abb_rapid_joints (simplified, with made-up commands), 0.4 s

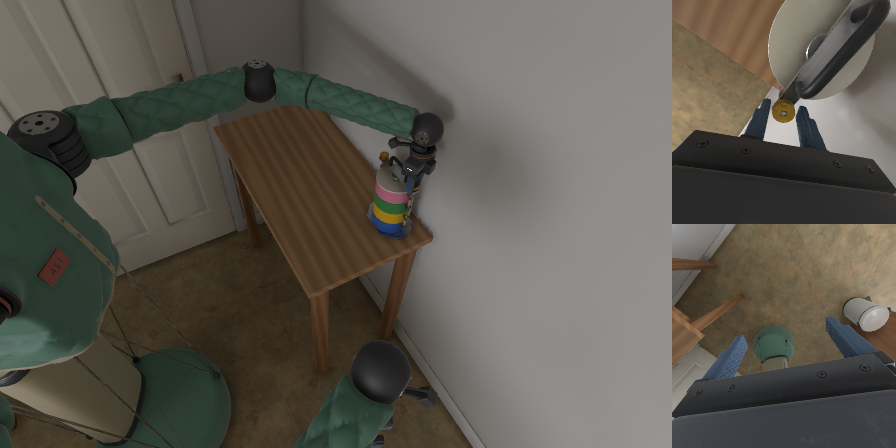R joints 81 55 -75 107 -93 98 -129, 761 -309 325, 0 0 -100, 0 -100 0, 110. L joints 85 39 -87 69 86 -88 168, 978 340 252, 0 0 -100, 67 74 1, 37. Torso joints 825. Base. Camera 672 -508 1129, 5 63 -78, 100 -6 2
T_ROB_R: MoveAbsJ [80.9,55.4,-75.2,106.9,-93.3,98.2,-129.4], v10, fine, tool0;
T_ROB_R: g_MoveTo 110.0;
T_ROB_L: MoveAbsJ [85.5,39.2,-86.9,69.0,86.0,-88.4,167.8], v10, fine, tool0;
T_ROB_L: g_MoveTo 36.6;
Set_torso [824.8];
Set_base [0.0,0.0,0.0];

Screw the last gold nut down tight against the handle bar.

T_ROB_L: g_MoveTo 21.6;
